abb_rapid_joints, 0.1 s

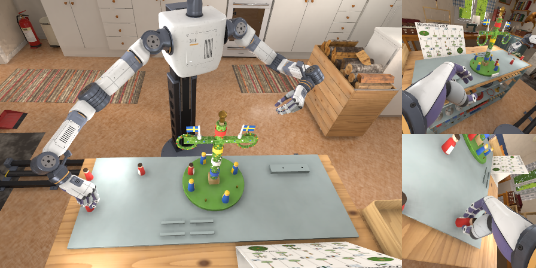R joints 33 61 -14 37 99 -77 -114, 503 -665 49, 27 -16 -95, 48 88 -1, 17, tips 15 28 124, 24 61 126, 7 61 126, -10 40 64, -21 39 57. L joints 23 50 -10 100 104 -75 0, 493 229 215, -30 -65 -70, -84 53 -13, 36, tips 15 -21 125, 24 -73 125, 6 -72 125, -10 -40 66, -22 -39 59. Torso joints 736. Base. Camera 1055 -495 891, -60 34 -72, 45 89 4
T_ROB_R: MoveAbsJ [33.1,61.2,-14.5,37.2,98.6,-77.4,-113.7], vmax, fine, tool0;
T_ROB_R: g_MoveTo 17.5;
T_ROB_R: Set_thumb [15.1,28.2,124.4];
T_ROB_R: Set_index [24.1,60.6,125.7];
T_ROB_R: Set_middle [6.7,60.7,125.5];
T_ROB_R: Set_ring [-9.7,40.4,63.5];
T_ROB_R: Set_little [-21.0,39.0,57.2];
T_ROB_L: MoveAbsJ [23.1,49.7,-9.7,100.3,104.5,-74.8,-0.5], vmax, fine, tool0;
T_ROB_L: g_MoveTo 35.9;
T_ROB_L: Set_thumb [15.0,-21.5,124.7];
T_ROB_L: Set_index [23.9,-72.6,125.3];
T_ROB_L: Set_middle [6.4,-72.2,125.1];
T_ROB_L: Set_ring [-9.9,-40.1,65.9];
T_ROB_L: Set_little [-21.6,-39.0,59.1];
Set_torso [736.1];
Set_base [0.0,0.0,0.0];

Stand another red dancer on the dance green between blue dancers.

T_ROB_R: MoveAbsJ [33.0,61.4,-14.4,37.6,98.7,-77.5,-113.4], vmax, fine, tool0;
T_ROB_R: g_MoveTo 2.8;
T_ROB_R: Set_thumb [16.1,36.6,122.5];
T_ROB_R: Set_index [22.9,56.2,123.9];
T_ROB_R: Set_middle [6.5,58.0,124.3];
T_ROB_R: Set_ring [-9.7,40.4,60.5];
T_ROB_R: Set_little [-20.0,39.0,54.2];
T_ROB_L: g_MoveTo 35.8;
T_ROB_L: Set_thumb [15.1,-22.0,124.8];
T_ROB_L: Set_middle [6.4,-71.7,125.4];
T_ROB_L: Set_ring [-9.9,-40.1,65.8];
T_ROB_L: Set_little [-21.4,-39.0,58.7];
Set_base [0.1,0.2,0.0];
